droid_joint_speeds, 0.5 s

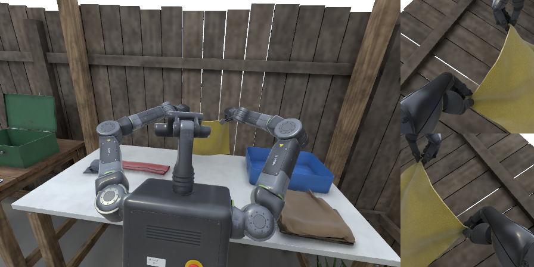R joints 148 26 -131 76 -106 20 -138, 752 -137 322, 67 0 -74, 66 46 60, 0, tips 16 50 123, 23 57 128, 2 49 124, -13 47 122, -27 49 109. L joints 131 33 -99 76 64 -37 28, 752 131 322, 67 0 -74, -65 47 -59, 0, tips 17 -40 124, 24 -52 126, 2 -46 126, -13 -47 121, -28 -49 109. Torso joints 145. Base. Camera -367 -99 641, 93 11 -35, 13 -99 4

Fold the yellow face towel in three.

[0.00, 0.00, 0.00, 0.00, 0.00, 0.00, 0.00, 1.00, 0.000, 0.000, 0.000, 0.000, 0.000, 0.000, 0.000, 0.000, 0.000, 0.000, 0.000, 0.000, 0.000, 0.000, 0.000, 0.00, 0.00, 0.00, 0.00, 0.00, 0.00, 0.00, 1.00, 0.000, 0.000, 0.000, 0.000, 0.000, 0.000, 0.000, 0.000, 0.000, 0.000, 0.000, 0.000, 0.000, 0.000, 0.000, 0.000, 0.000, 0.000, 0.000]
